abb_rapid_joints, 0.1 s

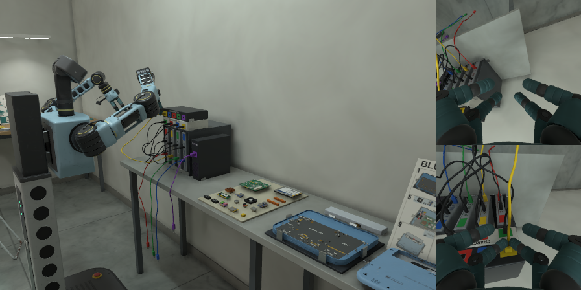R joints 113 -2 -78 63 91 -94 -23, 514 91 1058, 33 16 -93, -3 99 16, 36, tips 19 -26 111, 19 26 111, -19 8 128, -19 -8 127. L joints 140 85 -102 116 104 -91 -75, 433 336 1057, 49 -18 -85, 34 94 0, 37, tips 19 27 111, 19 -26 111, -19 -19 131, -19 18 131. Torso joints 552. Base. Camera -317 -1495 1324, 60 77 -24, 79 -62 -1
T_ROB_R: MoveAbsJ [112.9,-1.5,-77.6,63.2,91.3,-94.2,-23.1], vmax, fine, tool0;
T_ROB_R: g_MoveTo 36.4;
T_ROB_R: Set_thumb [18.6,-26.2,110.6];
T_ROB_R: Set_index [18.6,26.4,110.7];
T_ROB_R: Set_middle [-18.6,8.2,128.5];
T_ROB_R: Set_ring [-18.6,-7.9,127.2];
T_ROB_L: MoveAbsJ [140.2,85.1,-101.8,116.4,103.9,-91.2,-75.1], vmax, fine, tool0;
T_ROB_L: g_MoveTo 36.7;
T_ROB_L: Set_thumb [18.6,26.6,111.1];
T_ROB_L: Set_index [18.6,-26.3,110.9];
T_ROB_L: Set_middle [-18.6,-18.6,131.2];
T_ROB_L: Set_ring [-18.6,18.4,131.0];
Set_torso [552.0];
Set_base [0.0,0.0,0.0];

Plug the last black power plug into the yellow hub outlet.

T_ROB_R: MoveAbsJ [112.8,-1.7,-77.7,62.7,91.1,-94.0,-23.6], vmax, fine, tool0;
T_ROB_R: g_MoveTo 36.5;
T_ROB_R: Set_thumb [18.5,-26.3,110.6];
T_ROB_R: Set_index [18.6,26.6,110.8];
T_ROB_R: Set_middle [-18.6,18.2,127.5];
T_ROB_R: Set_ring [-18.6,-19.9,127.2];
T_ROB_L: MoveAbsJ [140.2,85.1,-101.9,116.3,103.9,-91.2,-75.1], vmax, fine, tool0;
T_ROB_L: g_MoveTo 37.1;
T_ROB_L: Set_thumb [18.6,26.7,111.2];
T_ROB_L: Set_index [18.6,-26.8,111.4];
T_ROB_L: Set_middle [-18.6,-18.5,131.3];
T_ROB_L: Set_ring [-18.6,18.2,130.6];
Set_base [-0.1,0.0,0.0];
